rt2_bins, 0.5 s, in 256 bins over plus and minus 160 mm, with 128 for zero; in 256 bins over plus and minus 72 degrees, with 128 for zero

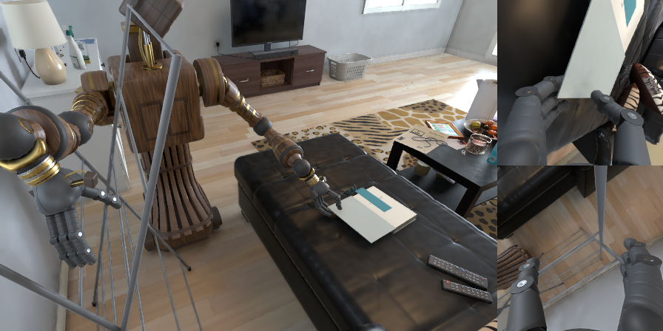R 768 -247 503, 16 34 -93, 87 -49 -3, 126, tips 0 -75 145, 23 74 147, 0 74 147, -23 74 147. L 571 597 51, 63 40 -66, 54 38 75, 33, tips 0 26 145, 23 -24 147, 0 -24 147, -23 -24 147. Camera 1271 -138 953, -74 34 -58, 42 91 0

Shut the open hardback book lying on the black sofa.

0 128 128 128 128 128 128 0 128 128 128 128 128 128 128 128 128 128 128 128 124 168 190 104 115 150 189 128 128 128 128 128 128 128 128 128 128 128 128
